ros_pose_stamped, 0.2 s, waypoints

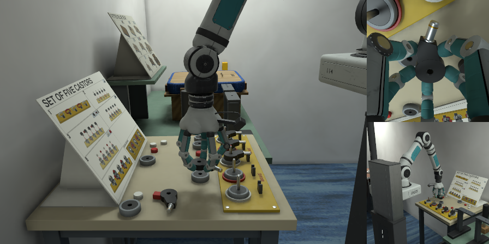R 538 19 72, 1 0 -100, 100 -3 1, 47, tips 0 -33 146, 30 -9 145, 18 24 145, -19 25 146, -23 -8 143. Base. Camera 662 682 399, -12 -94 -31, -99 13 -4
pose: {position: {x: 0.5379, y: 0.0190, z: 0.0717}, orientation: {x: 0.719, y: 0.695, z: 0.003, w: 0.005}}
gripper: {position: 0.0468}
thumb: {thumb_x: 0.0000, thumb_y: -0.0329, thumb_z: 0.1459}
index: {index_x: 0.0296, index_y: -0.0090, index_z: 0.1453}
middle: {middle_x: 0.0181, middle_y: 0.0241, middle_z: 0.1455}
ring: {ring_x: -0.0190, ring_y: 0.0246, ring_z: 0.1456}
little: {little_x: -0.0232, little_y: -0.0078, little_z: 0.1435}
base: {forward: 0.0000, left: 0.0000, turn_left: 0.000}

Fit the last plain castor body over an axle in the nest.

pose: {position: {x: 0.5107, y: 0.0415, z: 0.0808}, orientation: {x: 0.619, y: 0.786, z: 0.000, w: 0.000}}
gripper: {position: 0.0318}
thumb: {thumb_x: 0.0000, thumb_y: -0.0240, thumb_z: 0.1428}
index: {index_x: 0.0223, index_y: -0.0093, index_z: 0.1427}
middle: {middle_x: 0.0123, middle_y: 0.0177, middle_z: 0.1421}
ring: {ring_x: -0.0117, ring_y: 0.0180, ring_z: 0.1423}
little: {little_x: -0.0195, little_y: -0.0063, little_z: 0.1417}
base: {forward: -0.0001, left: 0.0000, turn_left: 0.000}
